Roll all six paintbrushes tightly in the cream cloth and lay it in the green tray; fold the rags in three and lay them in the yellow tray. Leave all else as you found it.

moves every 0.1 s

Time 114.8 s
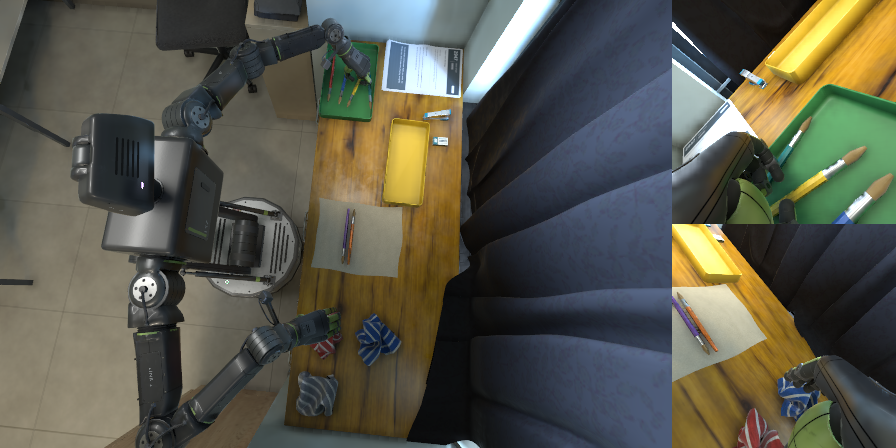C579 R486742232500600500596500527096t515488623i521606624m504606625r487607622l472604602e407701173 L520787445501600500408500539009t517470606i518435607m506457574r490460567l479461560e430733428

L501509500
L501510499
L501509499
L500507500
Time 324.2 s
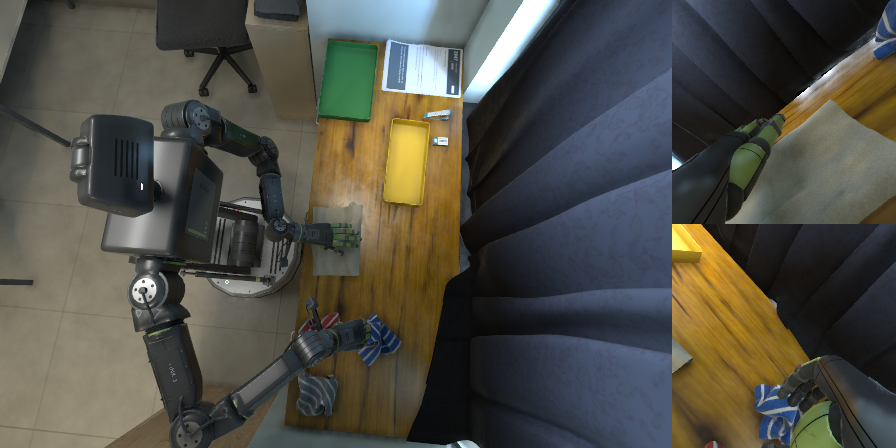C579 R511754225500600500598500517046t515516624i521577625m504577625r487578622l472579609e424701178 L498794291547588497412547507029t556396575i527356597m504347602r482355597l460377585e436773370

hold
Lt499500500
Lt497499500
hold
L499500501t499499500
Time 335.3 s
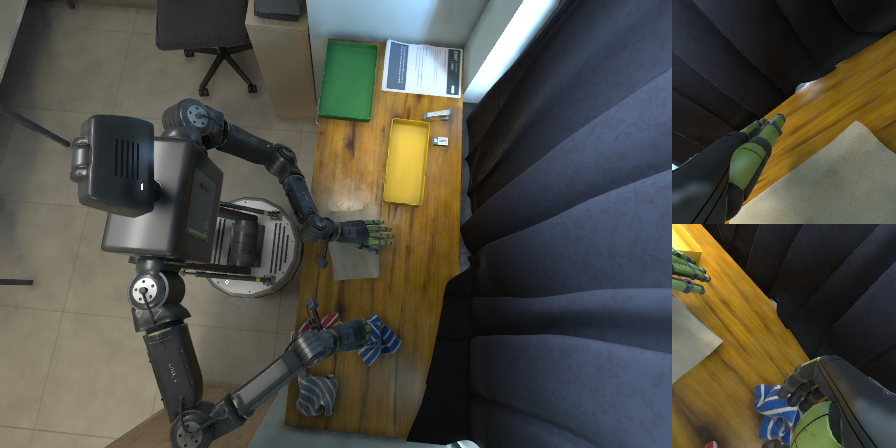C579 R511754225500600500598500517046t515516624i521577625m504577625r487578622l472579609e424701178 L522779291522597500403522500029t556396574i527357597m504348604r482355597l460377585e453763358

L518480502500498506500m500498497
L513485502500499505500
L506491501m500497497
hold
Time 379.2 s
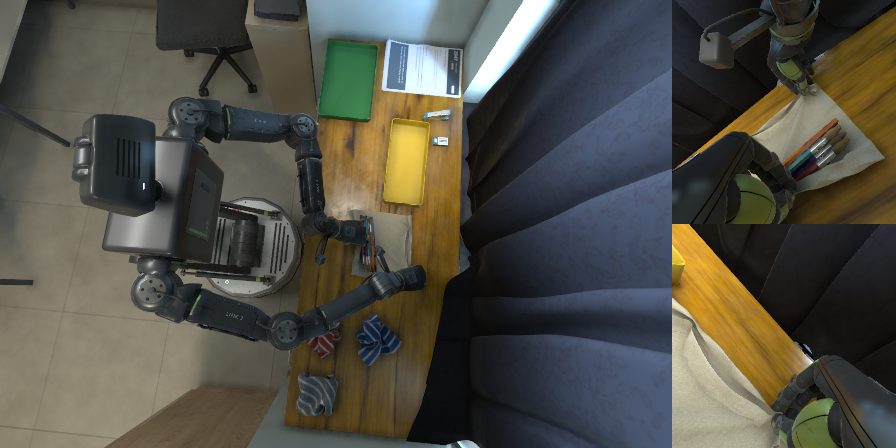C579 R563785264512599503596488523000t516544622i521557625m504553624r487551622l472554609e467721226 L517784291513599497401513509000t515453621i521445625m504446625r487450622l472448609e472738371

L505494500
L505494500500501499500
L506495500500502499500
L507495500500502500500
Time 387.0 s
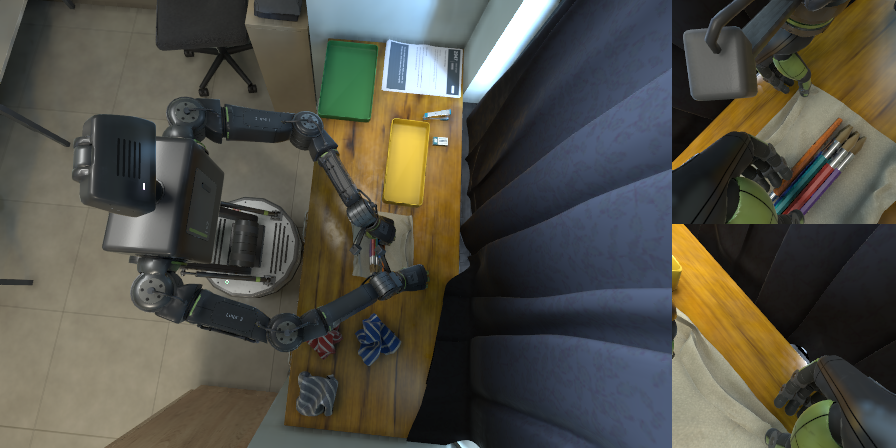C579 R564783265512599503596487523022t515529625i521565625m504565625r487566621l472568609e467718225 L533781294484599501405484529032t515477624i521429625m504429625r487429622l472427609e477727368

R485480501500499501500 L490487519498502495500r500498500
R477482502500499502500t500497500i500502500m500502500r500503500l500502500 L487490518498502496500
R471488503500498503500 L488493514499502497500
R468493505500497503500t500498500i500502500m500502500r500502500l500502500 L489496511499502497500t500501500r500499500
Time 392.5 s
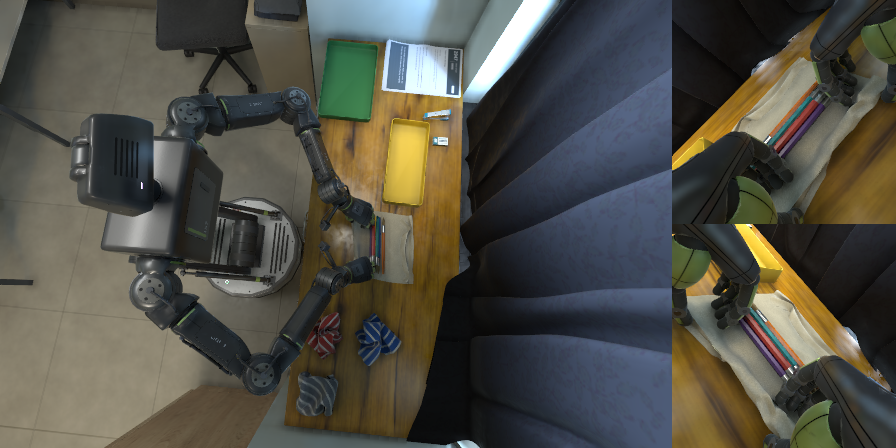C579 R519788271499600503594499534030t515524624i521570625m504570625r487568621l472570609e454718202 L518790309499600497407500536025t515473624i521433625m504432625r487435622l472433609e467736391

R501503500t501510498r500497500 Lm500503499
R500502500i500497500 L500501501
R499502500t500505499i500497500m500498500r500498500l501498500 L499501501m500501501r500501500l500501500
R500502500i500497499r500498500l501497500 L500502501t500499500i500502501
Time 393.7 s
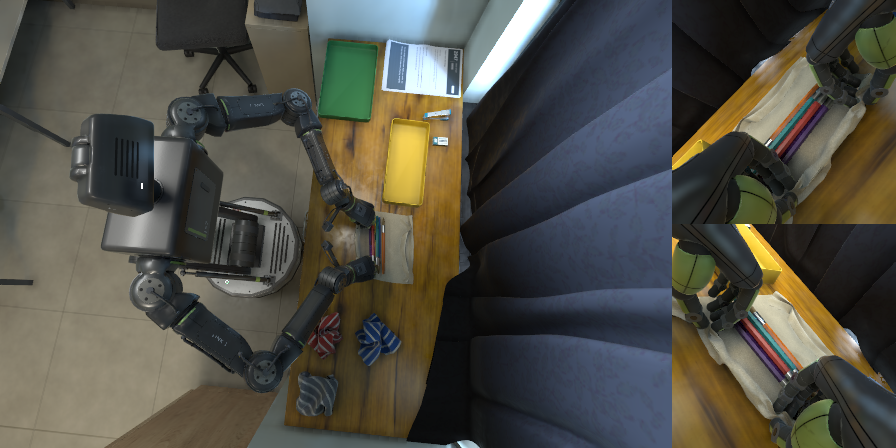C579 R521789272500600504594499534006t516539622i521559624m504561623r487560621l473562609e455718203 L520790308498600497407500536001t516459622i521443624m504441624r487442622l472441609e468736390

Rr500498500 L500503501t500497500i500502500m500501501r500502500l500502500
R500503499 L500503501t500497499r500502500
R500503499t500502499i500499500m500500501r500498500l500498500 L500503501t500496499i500502500m500501501r500502500l500502500
R501503499t500503499i500499500m500499501r500498500l500498500 L500503501i500503499m500501500r500502500
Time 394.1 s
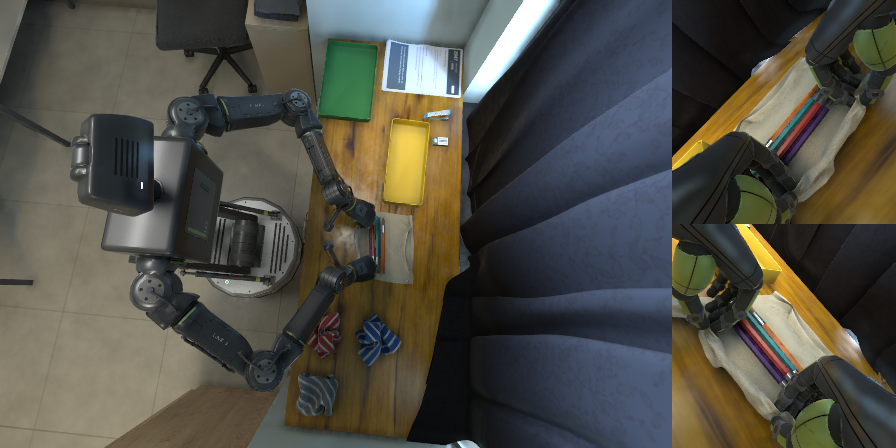C579 R522789272499600504594499534001t517541622i521556623m504559623r487558621l472560609e456718203 L521790308498600497407500537000t516458622i521445624m504443624r487445622l472443609e468736390

R501503499r500498500 L500503501l501502500
L500503501t500495498m500501500
Ri500499500r500499500l500499500 Lr500501500
hold
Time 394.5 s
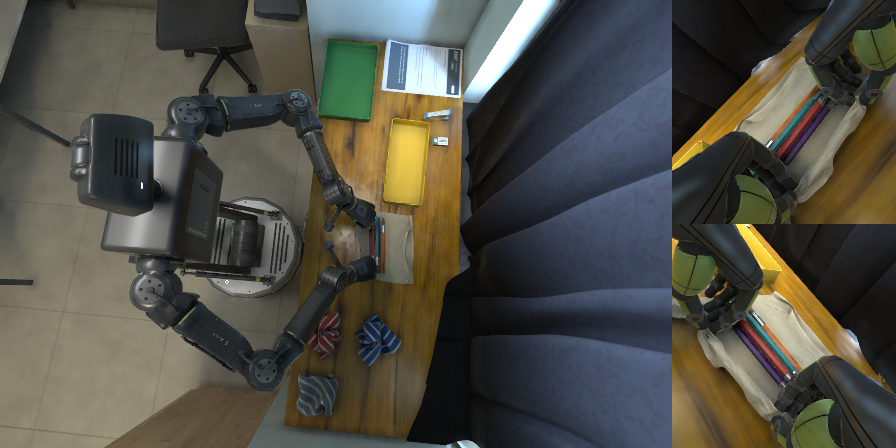C579 R522789272499600504594499534000t516541622i521556623m505557623r487556621l472558609e456718204 L521790308498600497407499536000t516458622i521445624m504445624r487446622l473445609e468736389

Rt500503499r500499500
Rm500501501
hold
hold
Rt500507498i499497500m500500501 Lt501492497i499504499
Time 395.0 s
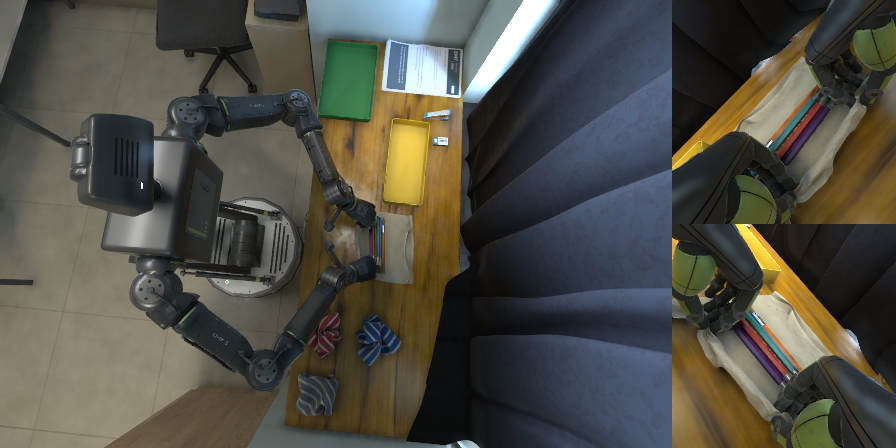C579 R522789272499600504594499534000t516541622i521556623m505556623r487555621l472557609e456718204 L521790308498600497407499536000t516458622i521445624m504445623r487447622l473445609e468736389

R499502499t501513495i499494498m500498500 L499502501t501486495i499507498m500502500
Rl500499500 Lt502486494
R499501499t501514494i500493497m500498499r500499500 L499501501t502486494i500508497m500502499l500501500
Lt502486494i500509497m500502499r500501500
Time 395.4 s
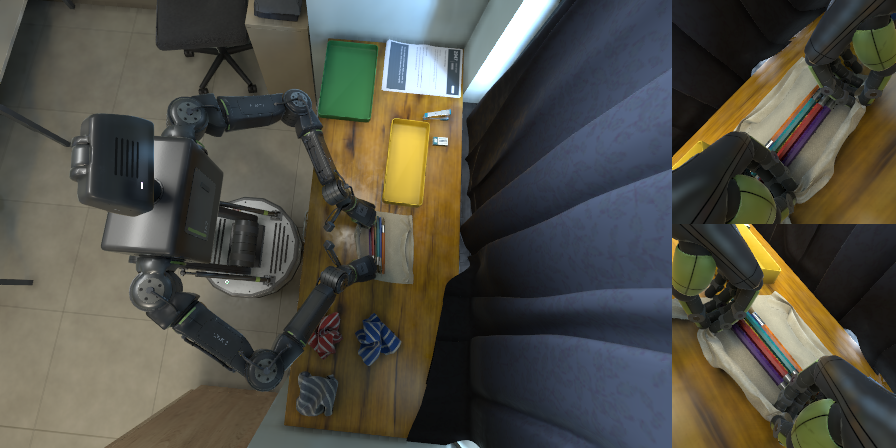C579 R522789272499600504594500534000t516542622i521556624m505556623r487555621l472557609e456718204 L521790308498600497407499536000t515457622i521445624m504446624r487447622l473445609e468736389

Rl500499500
Ll500501500
Rt501513495 Lr500501500
Ri499492498 L499501500m500503499
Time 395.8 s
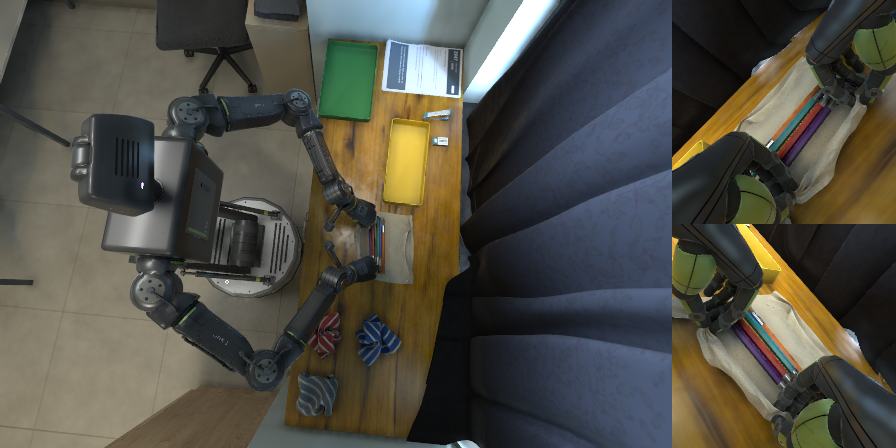C579 R522789272499600504594500534000t516543622i521556624m505556623r487554621l472556609e456718204 L521790309498600497407499536000t515456622i522445624m504446623r487448622l473446609e468736389

hold
Rm500497500r500499500 Lt502486494
Rt501514494i500491497l500499500
Rm500497499
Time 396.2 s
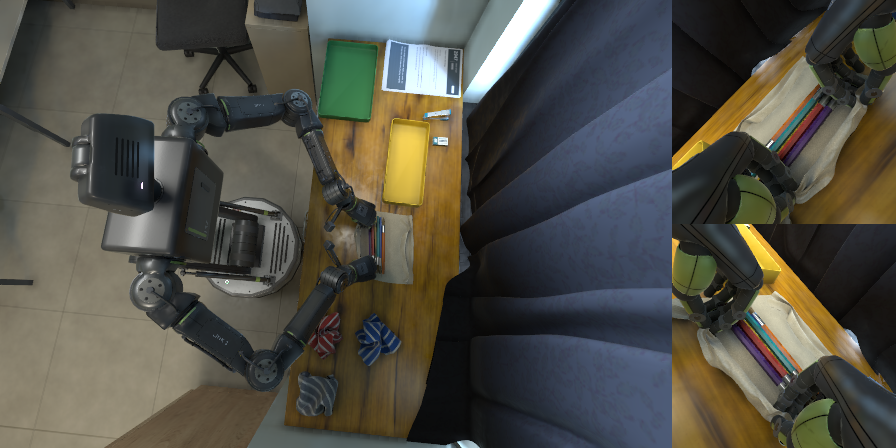C579 R522789272499600504594500534000t516542622i521556624m504555624r487554621l472555609e456718204 L521790308498600497407499536000t515456622i522446624m504447624r487448622l473446609e468736389

Rt502515494m500497499r500499500
R499501500 L498500500
R499499500 L499499500
R500498500i499491497m500497499r500499500l500499500 L499498501l500501500
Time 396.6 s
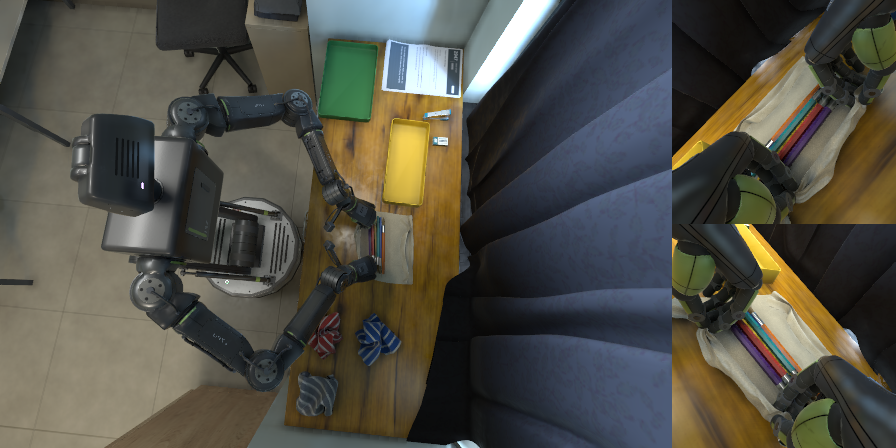C579 R523789272499600503594500534000t516543622i521556625m504555624r487553621l472555609e456718204 L521790308498600497407499536000t515456622i522445625m504447624r487448622l473446609e468736389

R500496500i499490497 L500495501
R500493500m500497499 L500493500i498510496
R500491500t502514494i499489496r500499500 L501491500
R501490500m500497499l501499500 L501490500
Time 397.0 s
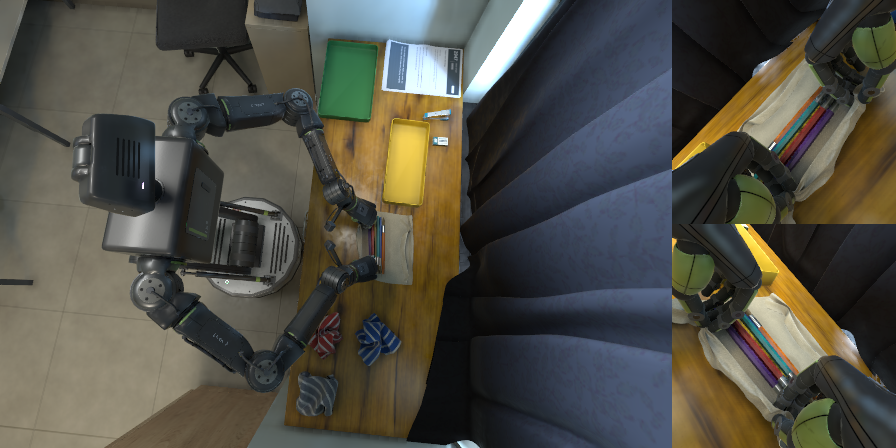C579 R523787272499600503594500534000t516544622i521556625m504554624r487552621l472554609e456717203 L521788308498600498407499536000t514456622i521445625m504446624r487448622l473447609e468735389

R503490500500500501500 L502490500500500501500
R504491500500500502500 L503491500500500502500
R504492500500500503500t502515494 L505491499500500503500
R505493500500500503500 L505492500500500503500
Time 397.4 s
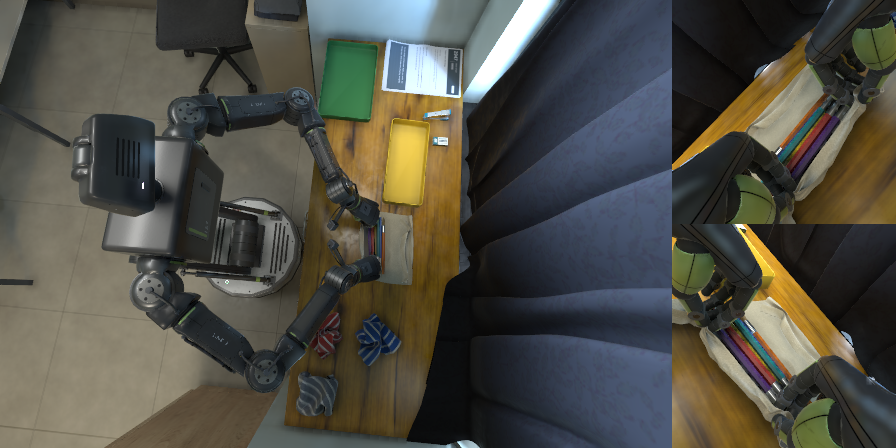C579 R524784272497600503594502534000t516544622i521556625m504554624r487551621l473553609e457714204 L523785308496600498407497536000t514456622i520445625m504446624r487448622l473447609e470733389

R506493500500500503500 L506493500500500503500
R507494499500500504500i499488496m500496499 L507494500500500504500
R508495499500500504500r500499500 L508495499500500504500
R508496500500500504500l500499500 L508496499500500504500
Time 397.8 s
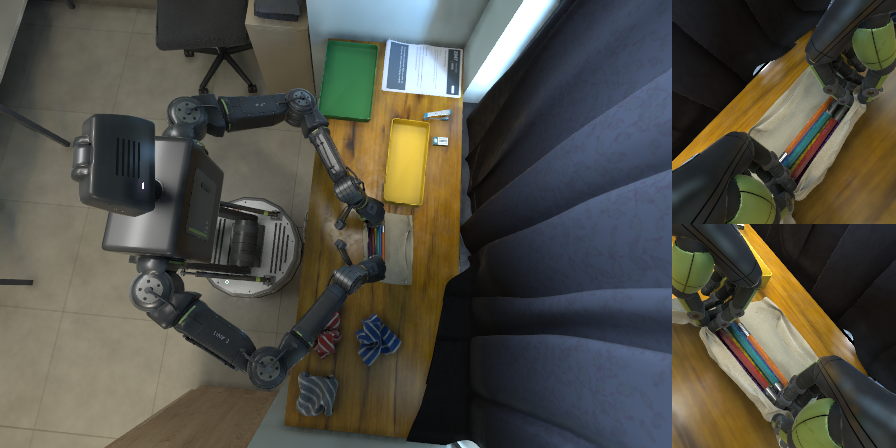C579 R527781271491600504594507534000t516544622i521557626m504553624r487551621l473553609e459713207 L526782308490599498407491536000t514456622i520445625m504446624r487448622l473447609e472731386

R508496500500500503500t502515493 L508496500500500503500
R508496500501500503500i499487495r500499500 L508496500500500503500
R508497500501500504500 L508497499500500504500
R508498499500500504500 L508498499501500504500
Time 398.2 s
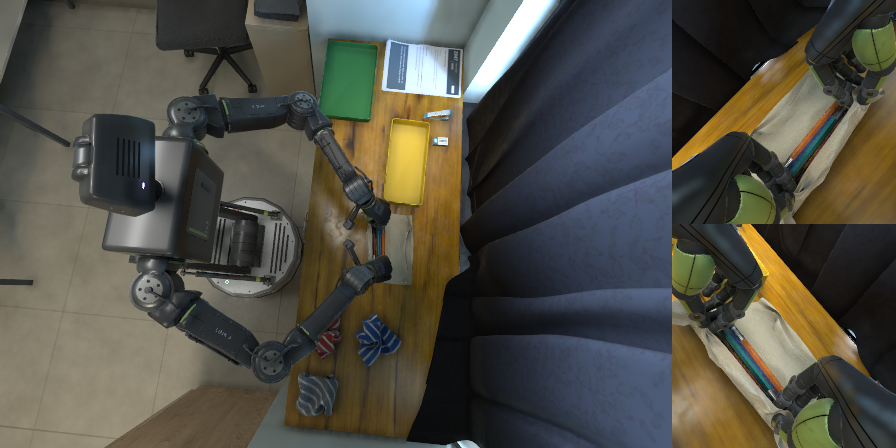C579 R531780271485599504593513534000t516545622i522556626m504553625r487550622l473552609e461712210 L530781308484599498408486536000t514456622i520445625m504446624r487448622l473447609e473729383

R509498499500500503500 L508498500501500503500
R508498500500500503500 L507498500500499503500
R506499500500500503500 L507499500500499503500
R505499500500500502500 L505499500500500502500
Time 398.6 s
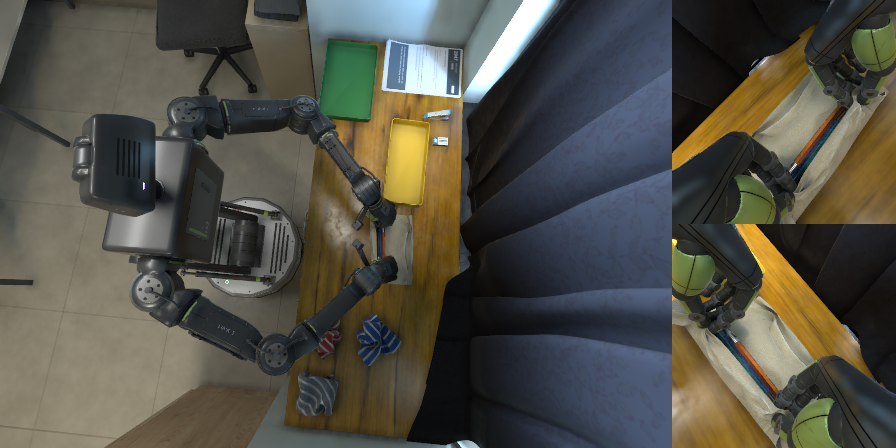C579 R535780271480598504592518534000t516545622i522556626m504553625r487550621l473552609e464713214 L533781308479598498409481536000t514456622i520445625m504446624r487448622l473447609e475728379

R503498500500500501500 L504499500500500501500
R502498500500500501500 L502499500500500501500
L500498500
R499499500
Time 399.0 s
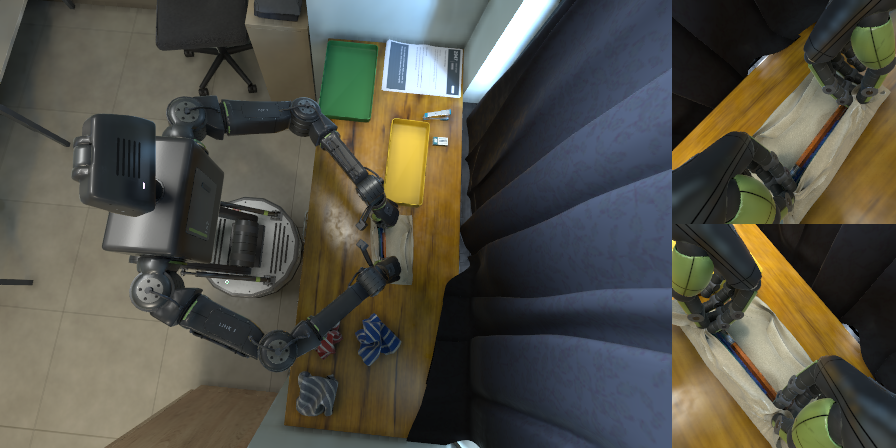C579 R537780271478597505592519534000t516545622i522556626m504553625r487550621l473552609e464713216 L535781307477597499409479536000t514456622i520445625m504446624r487448622l473447609e475727377

hold
hold
hold
hold
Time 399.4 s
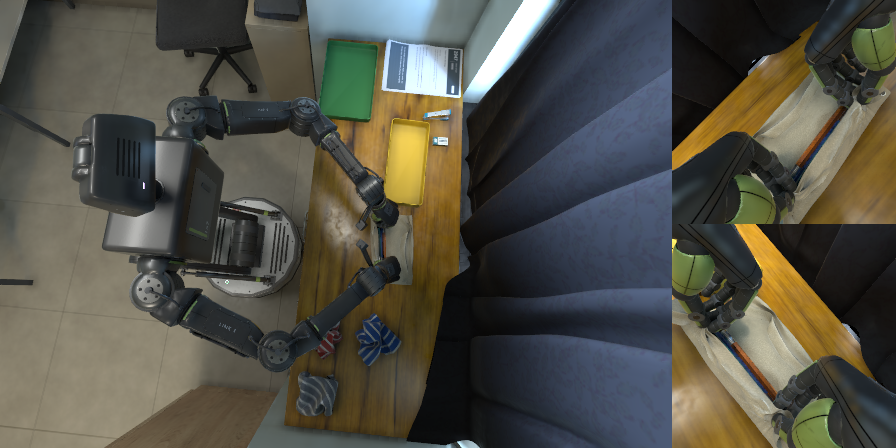C579 R536780271478597505592519534000t516545622i522556626m504553625r487550621l473552609e464713216 L535781307477597499409479536000t514456622i520445625m504446624r487448622l473447609e475727377

hold
hold
hold
hold
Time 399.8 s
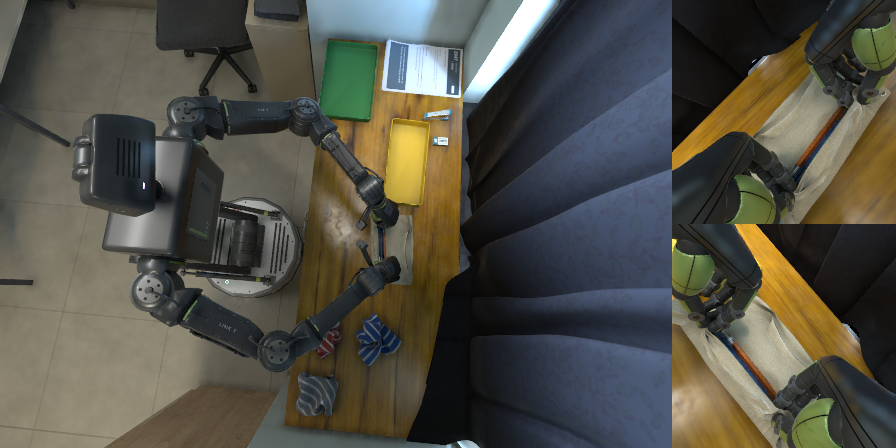C579 R536780271478597505592519534000t516545622i522556626m504553625r487550621l473552609e464713216 L535781307477597499409479536000t514456622i520445625m504446624r487448622l473447609e475727377

R500499500 L500499500
R501499500 L501499500
R502499501500501499500 L503499500
R504499501499501499500 L504499500
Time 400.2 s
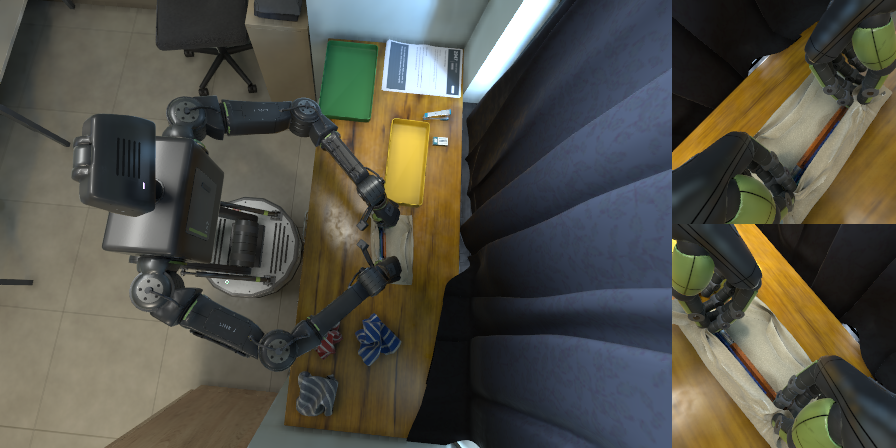C579 R537780271479598505592519534000t516545622i522556626m504553625r487550621l473552609e465713216 L536781307477597499409479536000t514456622i520445625m504446624r487448622l473447609e476727377

R505499500499501499500 L504498500
R506498500499501499500 L505498500501501500500
R506498500499501499500 L506499500
R506499500499501499500 L506499500
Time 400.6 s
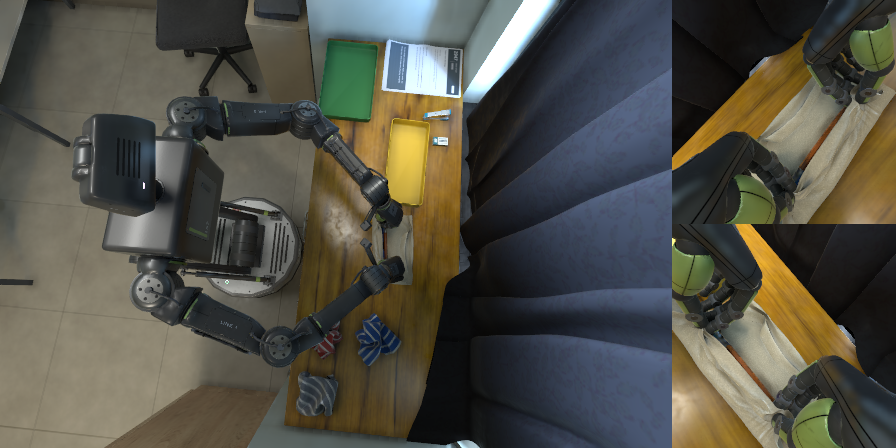C579 R540780271480598504593518532000t516545622i522556626m504553625r487550621l473552609e466713218 L538781307477597500409479537000t514456622i520445625m504446624r487448622l473447609e476727374

R506499500499502499500 L506499500500500499500
R506499500 L506499500
R505499500499501499500 L506499500
R505500500499501498500 L506499500
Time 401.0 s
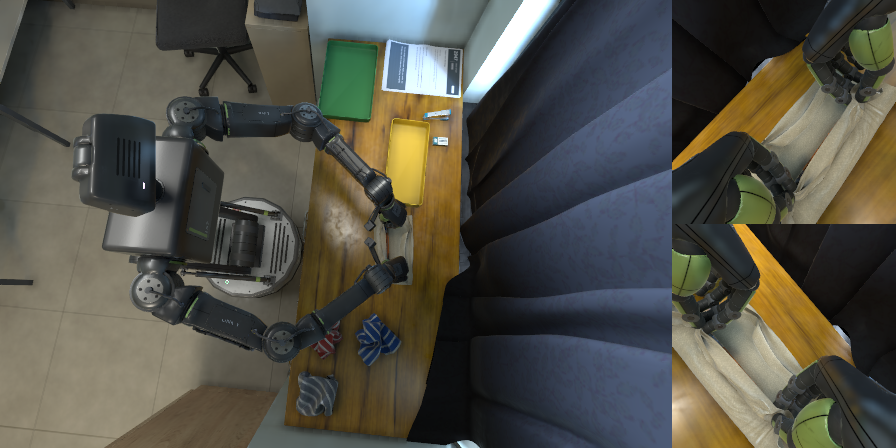C579 R543780271481598503594517530000t516545622i522556626m504553625r487550621l473552609e467713221 L541781307477597500409479537000t514456622i520445625m504446624r487448622l473447609e477726372

R505500500 L507500500
R505500500 L506500500
R504499500500500499500 L505499499
R503499500 L504499500
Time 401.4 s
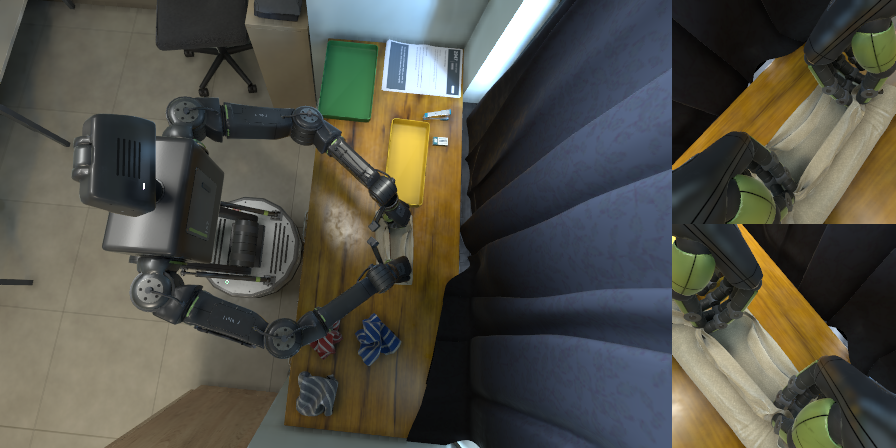C579 R546780271482598502594516529000t516545622i522556626m504553625r487550621l473552609e467714223 L545781307478597500409479537000t514456622i520445625m504446624r487448622l473447609e477726369

R502499500500501499500 L503499500
R501499500 L501499500
R500499500 L500499500
hold
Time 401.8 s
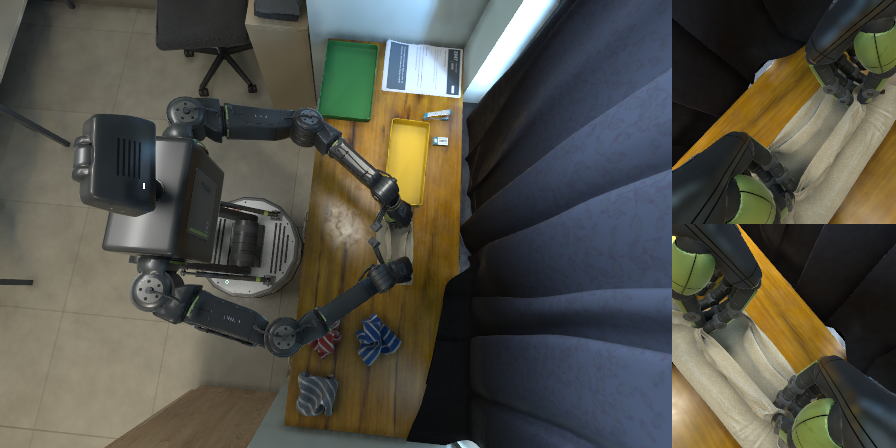C579 R547780271483599503595515528000t516545622i522556626m504553625r487550621l473552609e468714224 L546782307478597500409479536000t514456622i520445625m504446624r487448622l473447609e478725368

hold
hold
hold
R499499500
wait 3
L499499500
R500499500 L500499500
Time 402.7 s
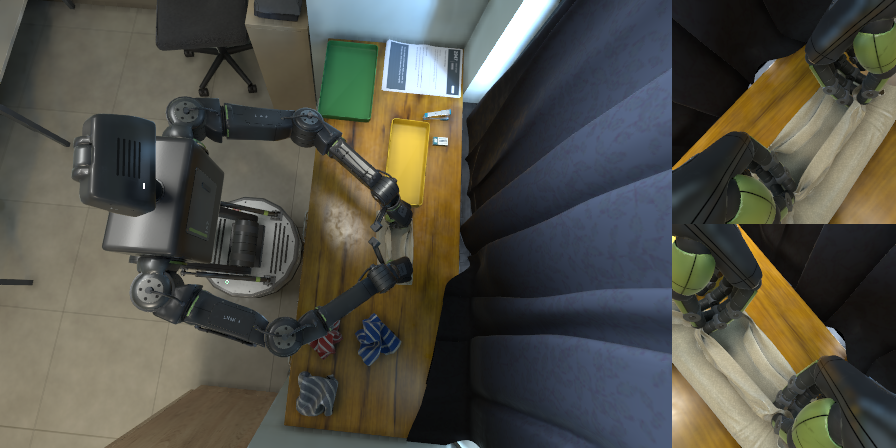C579 R547781270483599503595515528000t516545622i522556626m504553625r487550621l473552609e468714224 L546782307478597500409479536000t514456622i520445625m504446624r487448622l473447609e478725368

R501500500 L501500500500501500500
R502501501 L502500500
R503501500500501499500 L503500500
R503501500 L504501500
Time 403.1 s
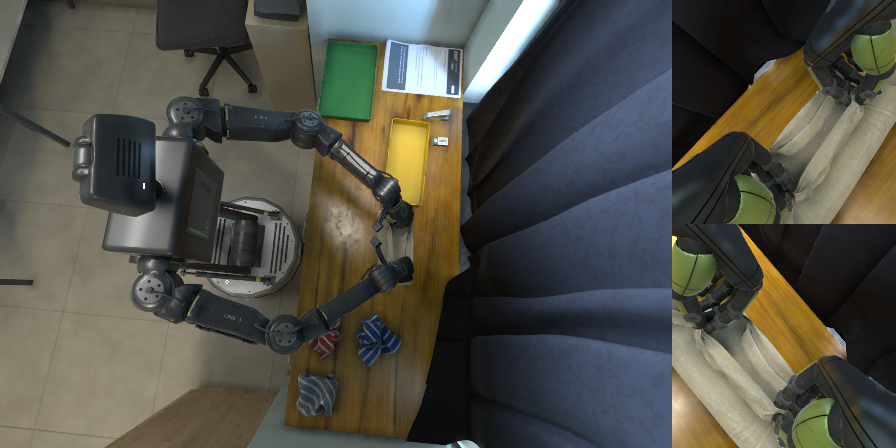C579 R548781271484599503595515528000t516545622i522556626m504553625r487550621l473552609e468714225 L547782307478597500410479537000t514456622i520445625m504446624r487448622l473447609e478725366

R503501500 L503502500
R503502500499500499500 L503502500
R503502500499501499500 L503502500
R502503500 L503503500
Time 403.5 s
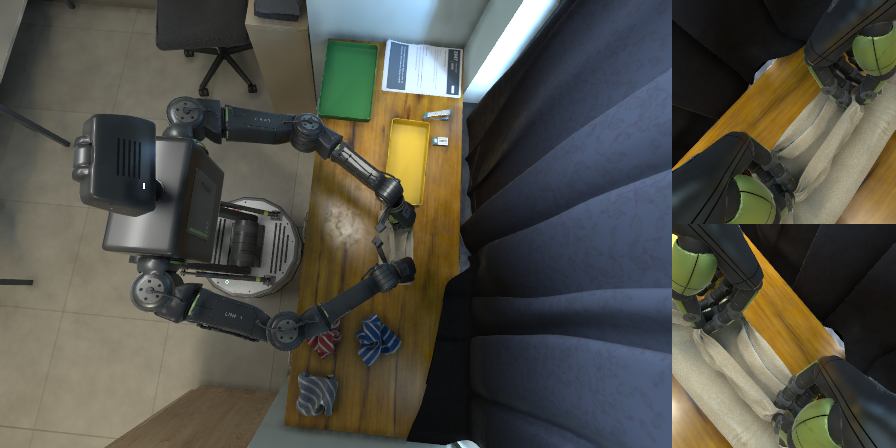C579 R550783270485599502595514527000t516545622i522556626m504553625r487550621l473552609e469715227 L549784307477597500410479537000t514456622i520445625m504446624r487448622l473447609e478725363

R502503500 L502503500501500499500
R501503500 L502503500
R501502500499501499500 L502503500
R501502500 L501502500501500500500
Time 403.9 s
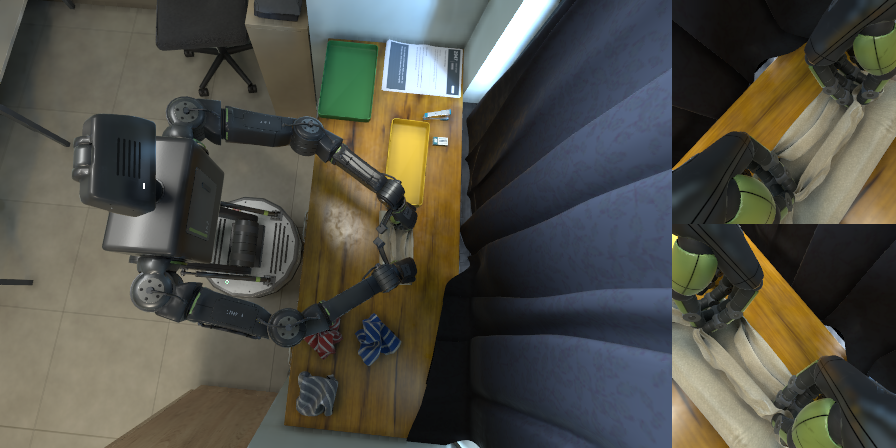C579 R551784270485599502596514526000t516545622i522556626m504553625r487550621l473552609e469716229 L551785306478598501409479537000t514456622i520445625m504446624r487448622l473447609e478725361

R501501501 L500501500
R500501500 L500500500
hold
L499499501
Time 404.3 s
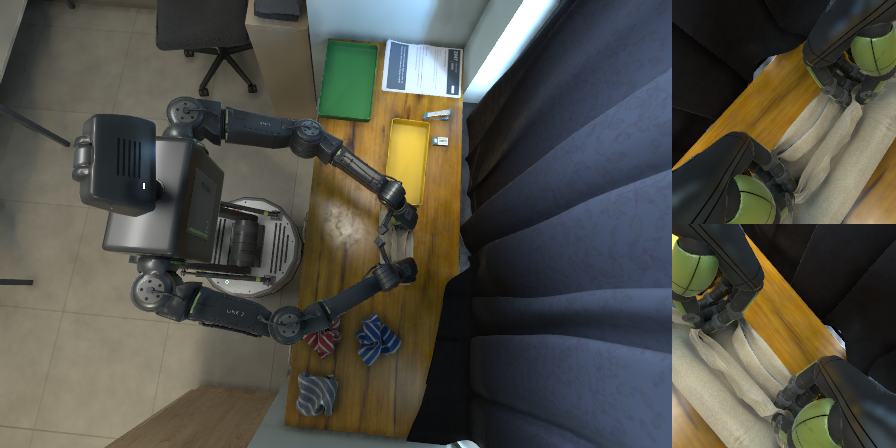C579 R552785270485599501596514526000t516545622i522556626m504553625r487550621l473552609e469717230 L551786306478598502410479537000t514456622i520445625m504446624r487448622l473447609e478725359

hold
hold
hold
hold
Rt502515494i498488495
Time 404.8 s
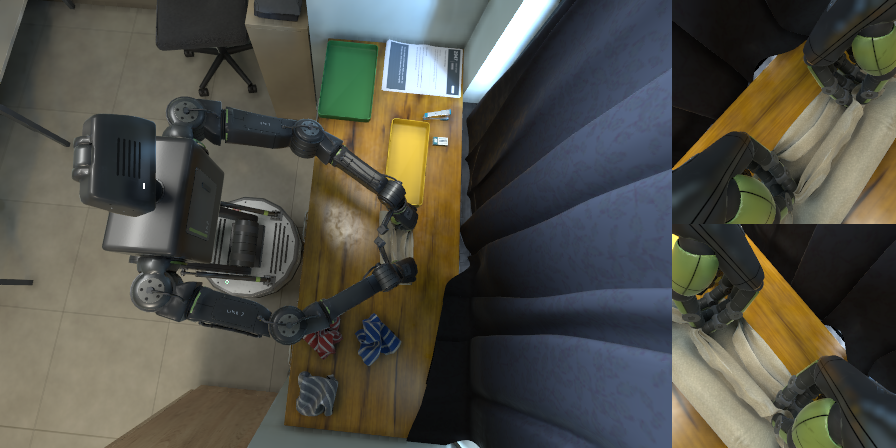C579 R552785270485599501596514526000t516545622i522556626m504553625r487550621l473552609e469717230 L551786306478598502409479537000t514456622i520445625m504446624r487448622l473447609e478725359

R499499500t501510496i498490496m501498499r500502500l500501500 L499499500t503491497i500508498m500501500r500499500l500498500
Rt500499500i499497498m500503500r500506500l500505500 Lt502501501i500501500m500497501r500495500l500494500
R500500501t499491502i499502500m500506501r500508500l498509500 L500499500t501509502i501497500m500495501r500493500
Rt499488503i499503500m500507501r500508500l500505500 Lt501512502i500494500m500493501r500492500l500492500
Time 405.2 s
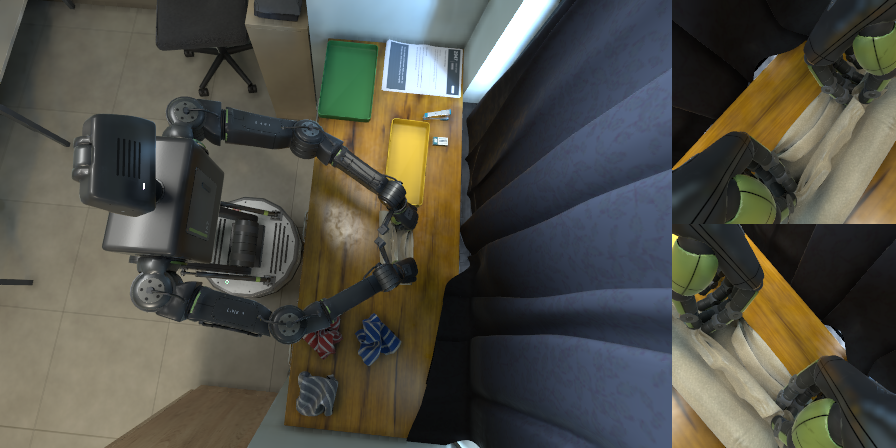C579 R552786270485599501596514526002t515540623i521557625m504557625r487556621l472558609e469717230 L552787306478598502409479537002t515460623i521444625m504443625r487443622l473442609e478725359

Rt500487502i499506500m500506500r500507500l500507500 L500500500t501512502i500493501r500494500l500493500
R500499500t500493501m500504500r500505500l501506500 Lt500507501i500494501m500495501r500495500l500494500
Rt500495500i500504500m500504500r500505500l500507500 L499498500t500504500i500496500r500496500l500496500
R500498500t500497500i500504500m500504500r500505500l500505500 L500497500t500503500i500496500m500496500r500496500l500496500
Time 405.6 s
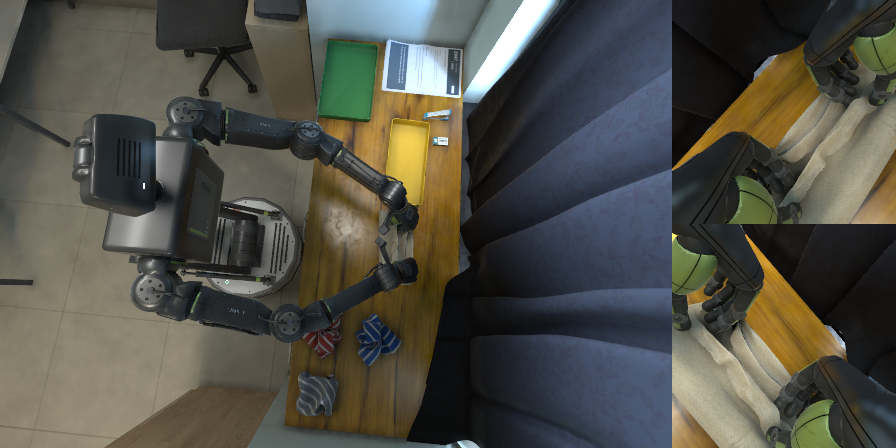C579 R553786270485599501596514526017t515530625i521563625m504563625r487563621l472566609e469717231 L552787306478598502409479537018t515470624i521437625m504437626r487437622l472435609e478725358

R500496501t500496500i500504500m500504500r500504500l500504500 L500496500t500503500m500496500r500496500l500496500
R500494500t500496500i500504500m500503500r500504500l500503500 L499495500t500503500i500497500r500496500l500496500
R500492500500500498500m500502500 L500493501499500498500m500498500l500498500
R500490500500501496500m500502500r500502500l500502500 L500490501499500495500t500502500i500498500m500498500l500498500
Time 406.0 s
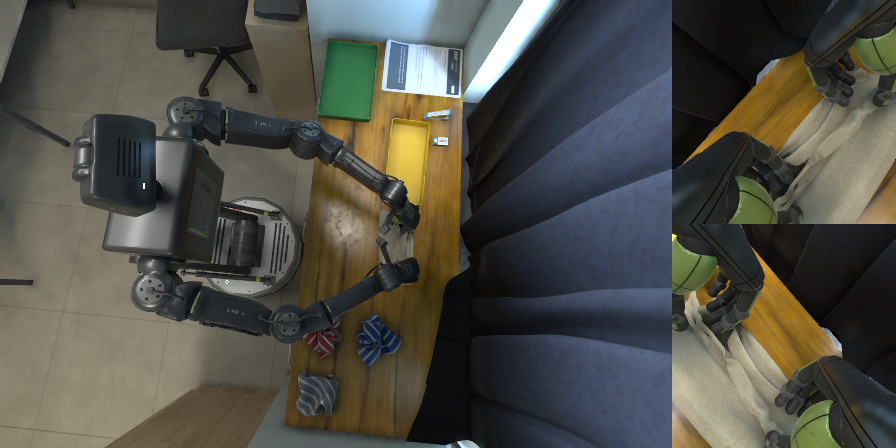C579 R554784270486599501596513526025t515527625i521567625m504567625r487567621l472569609e470717231 L553785306479598501409480537024t515473624i521434625m504433626r487432622l472431609e478724358

R500488500500501496500 L499488501499500494500r500499500e501497515
R499488500501501495500t500499500i500501500m500502500r500501500l500502500 L499488501499500494500t500502500i500498500r500499500
R499488500501501495500m500501500 L500488501498500494500i500499500m500499500l500499500
R499489499500500496500t500498500i500501500m500501500r500501500 L499489500498500494500t500502500i500499500r500499500l500499500
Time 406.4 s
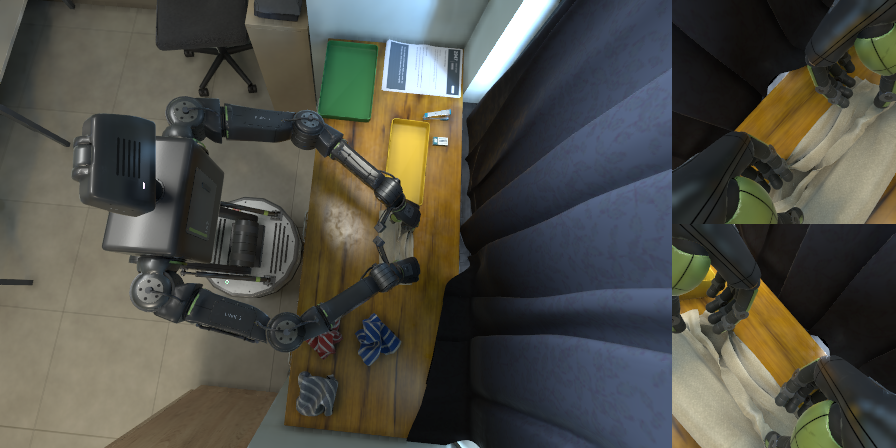C579 R554779270494600502597505524028t515526625i521568625m504569625r487569621l472571609e469714226 L554780306489599499408490537028t515475624i521432626m504432626r487431622l472429609e478724365

R500489500500500496500 L499490501499500495500
R500491501501500496500 L499491500499500496500
R500493500 L499493500499500497500
R499495499500501498500 L499495500500500498500
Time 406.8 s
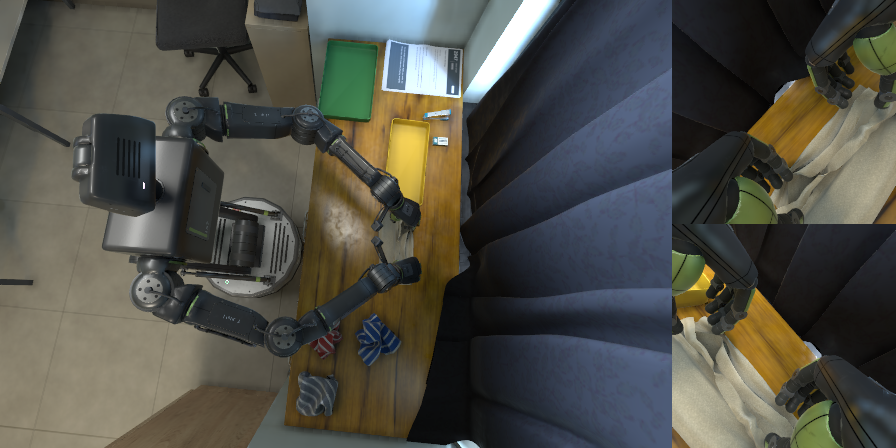C579 R555776270498600503597501524029t515524625i521568625m504569625r487569621l472571609e468712224 L554777306495600498407496538029t515475624i521431626m504431626r487431622l472429609e478724369

L499497501
L499497501500500499500
hold
L499499500
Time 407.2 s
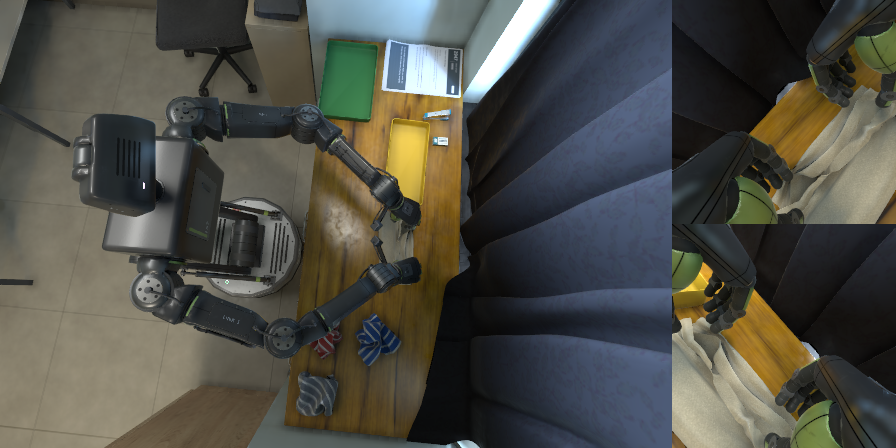C579 R555776270499600503597500524029t515524625i521568625m504569625r487569621l472571609e468712223 L554777306496600498407497538029t515475624i521431626m504431626r487431622l472429609e478724370

hold
R500499500 L500500500
R501500500 L502500500
R503500499501500499500 L504500499499501499500
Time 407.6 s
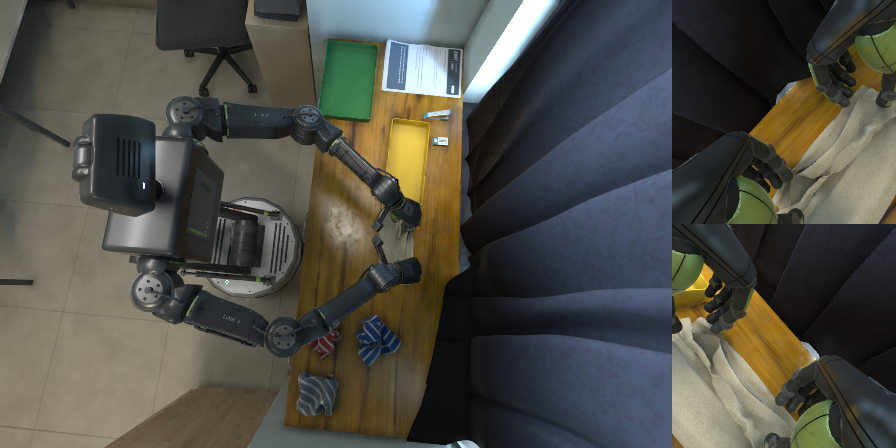C579 R555776270499600503597500524029t515524625i521568625m504569625r487569621l472571609e468712224 L555777306496600498407497538029t515475624i521431626m504431626r487431622l472429609e478724369

R505501498501500498500 L505501498499501498500
R507502497501500498500 L507502497499500497500
R508502497501500497500t500501500 L509503497499500497500t500499500
R509502496501501497500 L510503497499500497500
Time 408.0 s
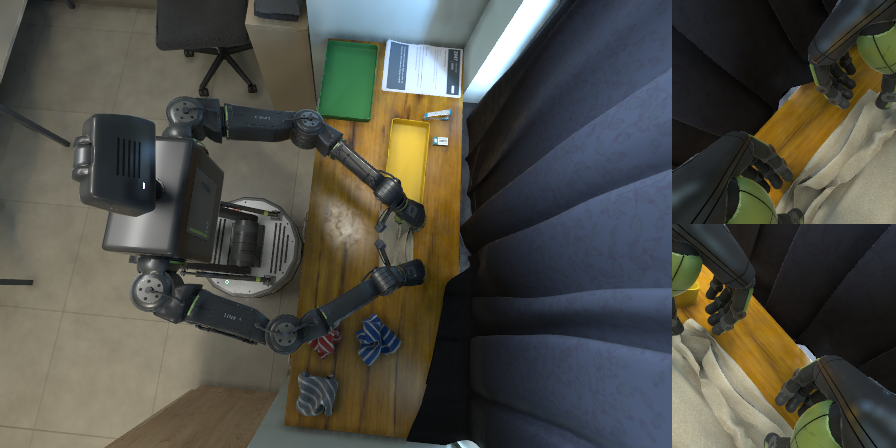C579 R559777269502600505597497524029t515524625i521568625m504569625r487569621l472571609e468714225 L558778305499600497408500538029t515475624i521431626m504431626r487431622l472429609e478724366

R508504496500501497500 L509504498499500497500
R508505498 L508504497498500497500
R507506498500500498500 L507506498
R505506499 L505507498499500498500
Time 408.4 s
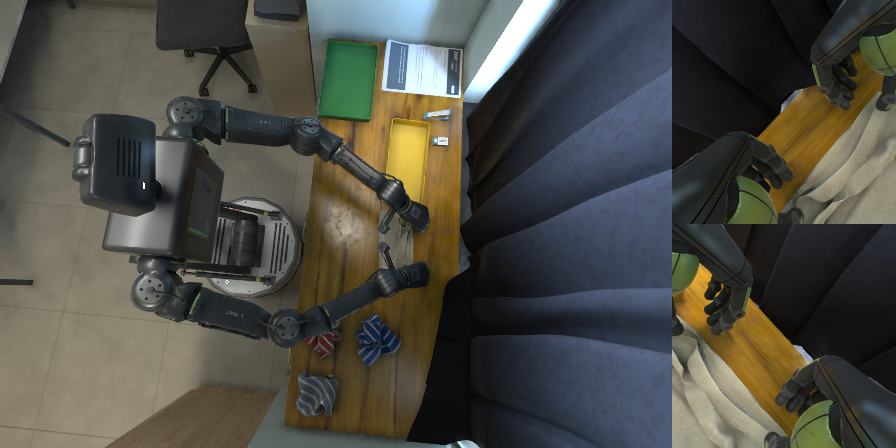C579 R563780267506600505597493523028t515525625i521568625m504569625r487569621l472571609e469716229 L563781303502600494408504538028t515475624i521431626m504431626r487431622l472429609e478725361

R502507499 L503506500
R500505500 L501504500
R500503500 L500503500
R499501500
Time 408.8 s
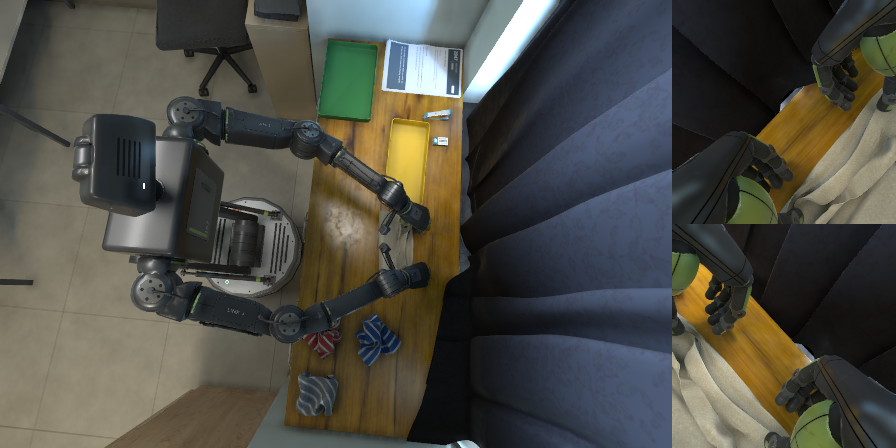C579 R564783267506600505597493523028t515525625i521568625m504569625r487569621l472571609e469718231 L564784303503600494408505538028t515475624i521431626m504431626r487431622l472429609e478726359

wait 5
R498498501
hold
hold
hold
hold
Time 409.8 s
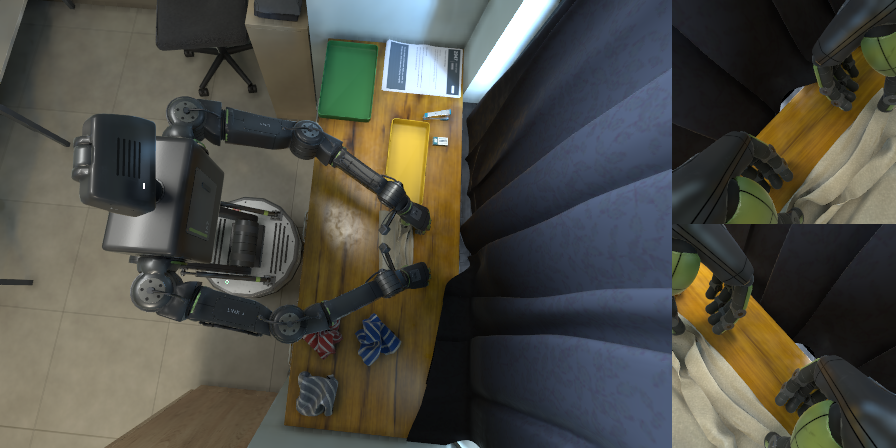C579 R564783267506600505597493523028t515525625i521568625m504569625r487569621l472571609e469719231 L564784303503600494408505538028t515475624i521431626m504431626r487431622l472429609e478726358

R498499500 L499500501501500501500
R498501500500501501500 L499501500
R499503499 L498502499501500501500
R499504500500500502500 L498503500501500501500
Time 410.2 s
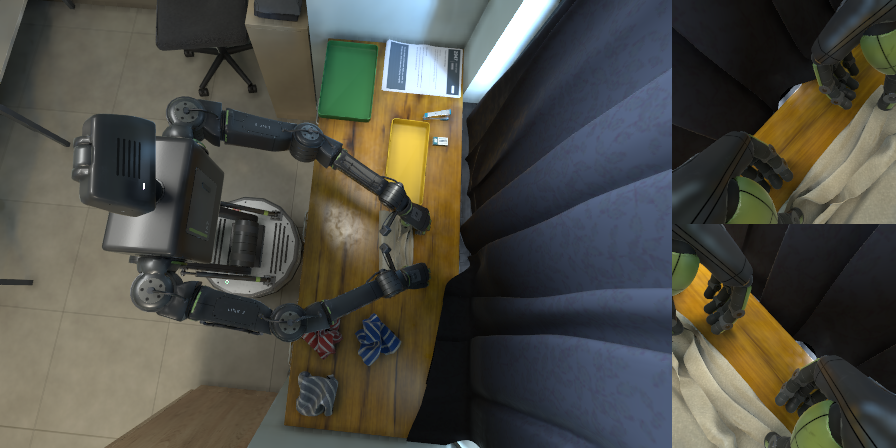C579 R564784266505600505597494522028t515525625i521568625m504569625r487569621l472571609e469719232 L564785303502600496408503538028t515475624i521431626m504431626r487431622l472429609e478726356

R498504500500500502500 L499504501501500502500
R498504499500501502500 L499504501
R499503499 L498504500501499502500
R499503500499501501500 L498504500
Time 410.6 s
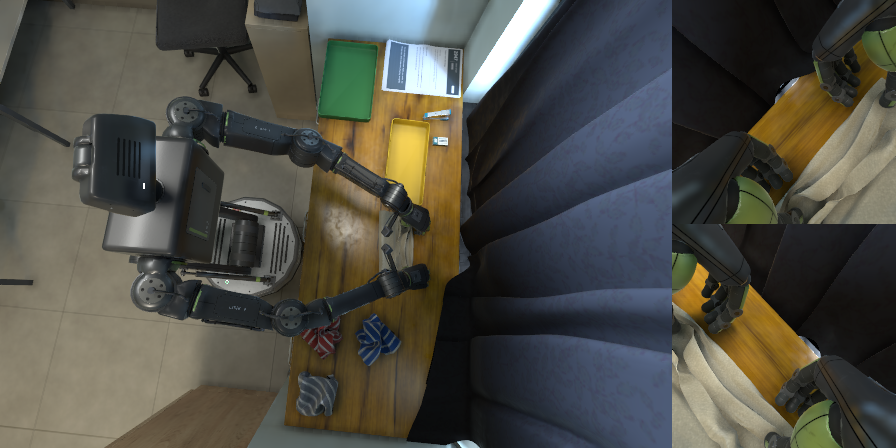C579 R564786266502600505598497521028t515525625i521568625m504569625r487569621l472571609e470720234 L565787303499600497407500538028t515475624i521431626m504431626r487431622l472429609e478725352

R499502499 L498502500501500501500
R498501499500500501500 L498501502
R498500501
hold
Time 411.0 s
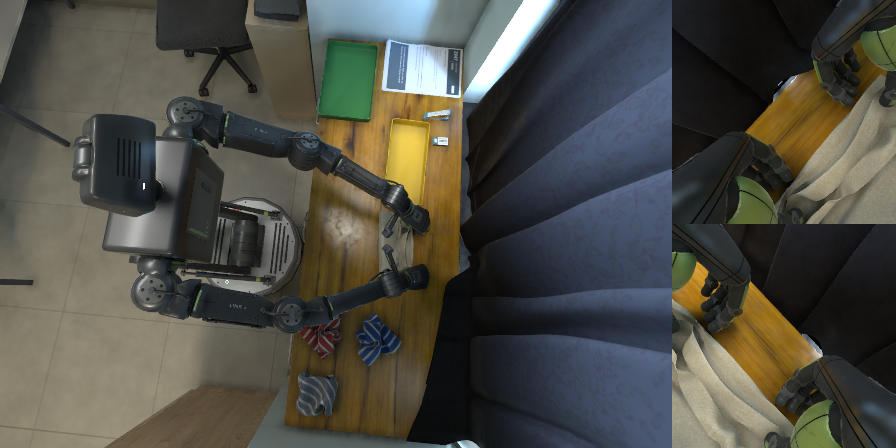C579 R564788266501600505598499521028t515525625i521568625m504569625r487569621l472571609e470721237 L565788303498600498407499538028t515475624i521431626m504431626r487431622l472429609e477725349

hold
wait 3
L497498501
R498498500
hold
